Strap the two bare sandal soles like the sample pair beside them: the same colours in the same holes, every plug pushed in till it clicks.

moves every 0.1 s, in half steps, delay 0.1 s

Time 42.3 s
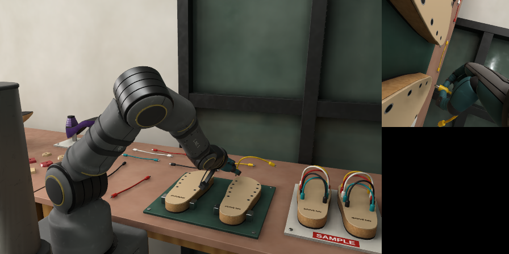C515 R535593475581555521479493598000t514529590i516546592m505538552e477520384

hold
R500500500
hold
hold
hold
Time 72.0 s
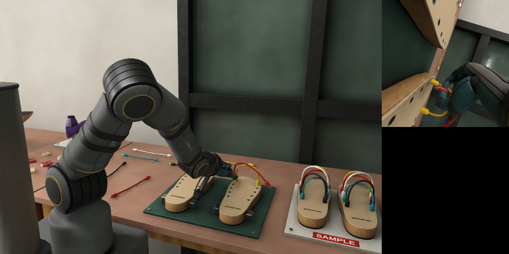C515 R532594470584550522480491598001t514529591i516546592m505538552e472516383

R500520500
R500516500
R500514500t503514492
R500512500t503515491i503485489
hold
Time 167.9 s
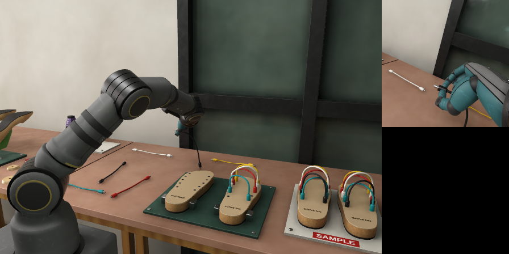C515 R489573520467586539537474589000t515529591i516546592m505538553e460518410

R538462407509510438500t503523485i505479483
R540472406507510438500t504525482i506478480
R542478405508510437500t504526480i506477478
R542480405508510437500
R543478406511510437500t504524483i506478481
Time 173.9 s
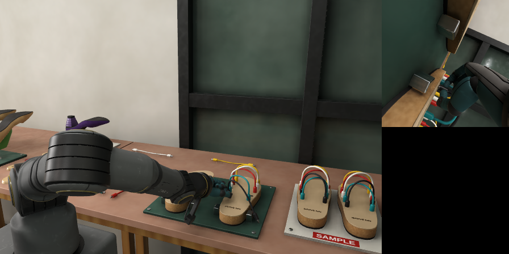C515 R526599450588542520479496598000t513530590i515546592m505538552e457539356

hold
R501504502t504516490i504483488
R502500503t501503499i501496499
Rt500499500i500501500
R500498503t500499500i500502500
R492494499t500498500i500502500
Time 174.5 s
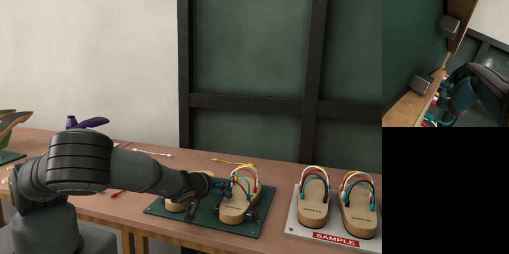C515 R525599450588542520479496598002t513528591i516547593m505538553e457539356

R480488497t500498500i500502500
R469476495501506504500t500493500i499508499m500499503
R466462495504514512500t501496500i499507499m500500505
R473446497507524522500i499505499m500500505
R480440500509532528500m500500505e442404556
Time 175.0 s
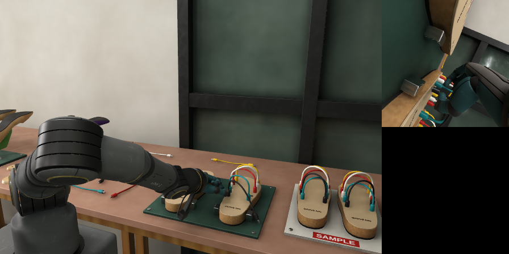C515 R521595449588544518483495598010t513523591i515554592m505538555e453533357

R490446503507532527500m500499504
R492458503505526521500m500499504
R497476502504516512500
hold
hold
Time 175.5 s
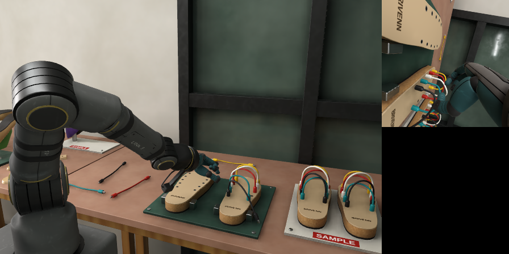C515 R518585448581559503505489599011t514523590i514556591m505537562e441515368

Ri500499500
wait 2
Rt500498503i499503505
Rt500489511i498514512
Rt500477514i498526513
Rt501472509i500526507
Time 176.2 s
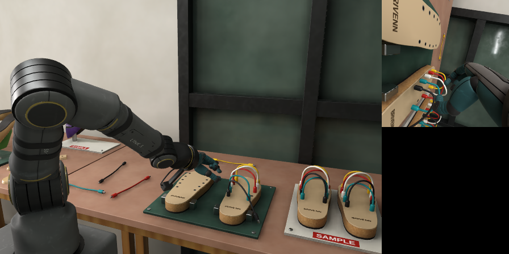C515 R518585448581559503505488599021t514517598i513564601m505537562e441515368

Rt499477502i501519500
Rt498487499
hold
hold
hold
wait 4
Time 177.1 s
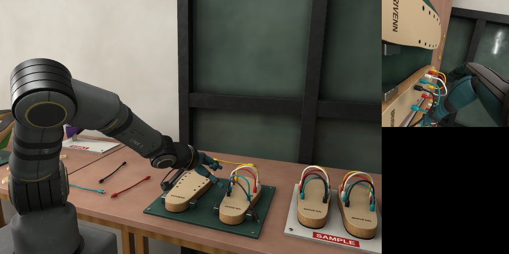C515 R518585448581559503505489599060t512490603i513588604m505537562e441515368

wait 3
R501498502499500506500t500508501i499490501
R501496502499500513500t500514501i499485502
R502494503499498523500t500515501i500483501
R502492503497498530500t500512500i500486500
R502490503498498534500t500512500i500488500
R502490503499498536500t500513500i500488500
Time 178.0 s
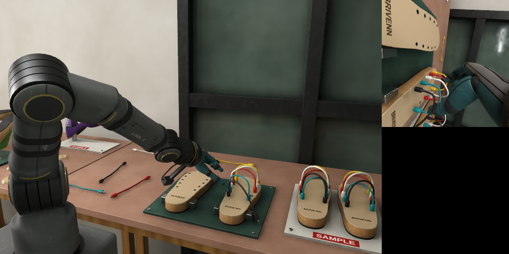C515 R518584449573568503505490599036t513505605i513570605m505537562e440513370

R502490503499498536500t500512500i500488500
R502490503497498537500t500509500i500489500
R502490503496498535500t500509500i500495500
R504490502499498536500t500506500i500497500
R504492502499498536500t501511497i502488496m500500499
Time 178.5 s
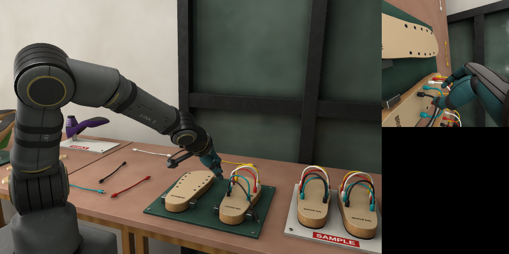C515 R518583449553585502506494600013t513520605i513555605m505537562e438509378

R504490502499498536500t500501500i500498500m500500501
R504492505496498535500t501506499i501495499m500500501
R504492505496498535500t502521492i503482492m500500499
R505492504496498535500t500501500i500499500m500499500
R504494502499498536500t499495502i498508503m500499500
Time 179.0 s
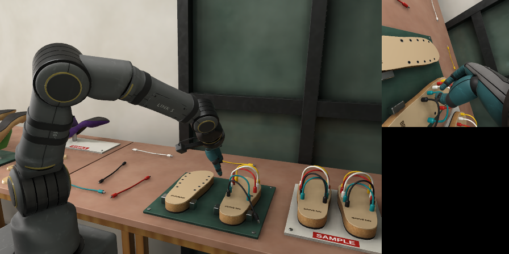C515 R517581450525597501506498600000t514534602i516542602m505537562e445510384

R506502501498500531500i498510503m500500501
R506512501499500526500i499506501
R508530501497500517500t500498500
R510544503
R510548500
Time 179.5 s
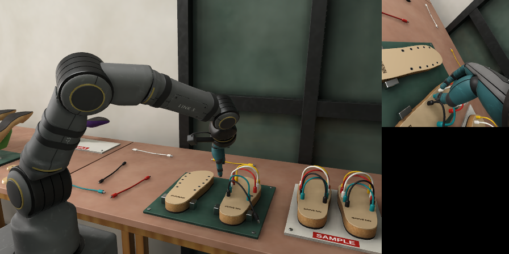C515 R518584450505600499506500600005t513527604i513552605m505537563e454515384

R508538501
R506522501
R501510502500500500500
hold
hold
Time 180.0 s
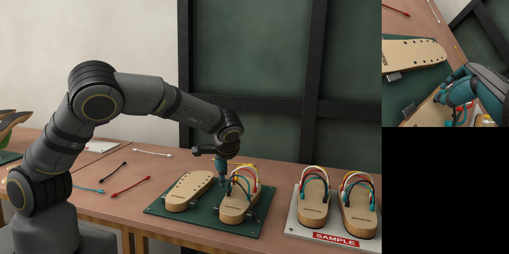C515 R519590450505600499505500600005t513527604i513552605m505537563e457517384

hold
R506504501
R512508499
R519514499
R519516499t500502500i500499500
R519516499t500505500i500496500
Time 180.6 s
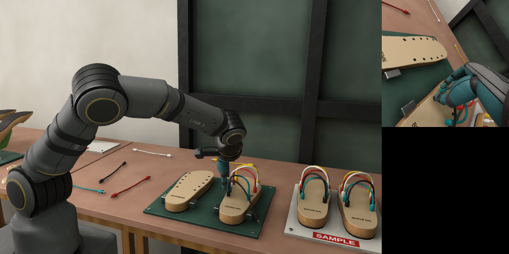C515 R522592449505600499505500600005t513527604i513552605m505537563e459519384

R517514500
Rt500504500i500496500
R506504501t500504500i500496500
Rt500504500i500496500
Rt500504500i501496500
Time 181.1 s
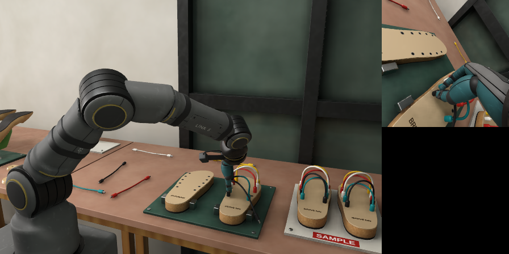C515 R524594449505600499505500600000t513532605i513547605m505537563e461521384

Rt500505500i501495500
Rt500506500i501494499
Ri501493499
Rt500509497i501491497
Rt501519493i503481493m500500497
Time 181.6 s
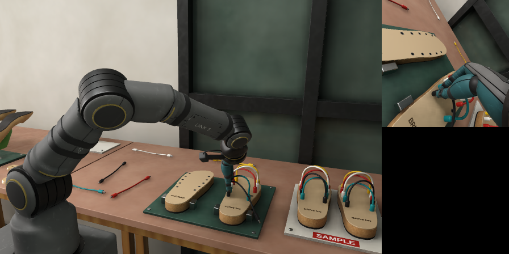C515 R524593449505600499505500600000t513533606i514546606m505537563e461520384

Rt503528487i505473487
Rt503530486i506472486
Rm500500497
R500506500
R500508500m500500497
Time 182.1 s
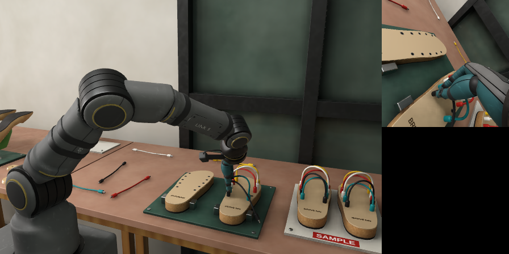C515 R524593449505600499505500600000t513533606i514545606m505537559e461520384

R499512498m500500497
R499514498
R502514499t503529487i506473486m500500498
Rt502526488i505475488m500500498
R500512500t502527488i505474487m500500498
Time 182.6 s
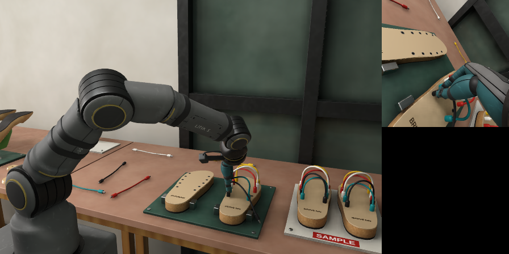C515 R524594449505600500505500600000t513534606i513546606m505537555e461521384

Rt502522491i504478490
Rt501517494i503483494
R500510500t500512496i502487496m500500501
R500506500t500509497i501490497m500500502
R503500500t500502498i500497498m500500505
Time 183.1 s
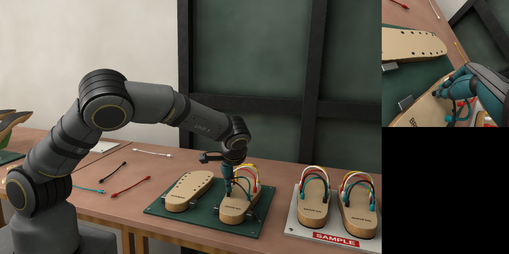C515 R524594449505600500505500600000t513533606i514546606m505537554e461521384

R501500502t500496499i500504499m500500505
R501500502t500495499i499506499m500500505
R496496501t499495499i499508499m500500505
R488490501t500496499
R477474502t500498500i500502500m500500504
